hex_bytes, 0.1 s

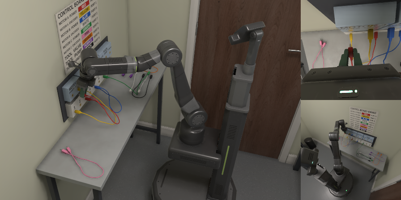R -323 946 1295, -25 97 8, 28 0 96, 13. Base. Camera 1177, 1 60 80, 100 -1 0

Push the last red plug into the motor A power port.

8587FD85E800800800FFF800800800
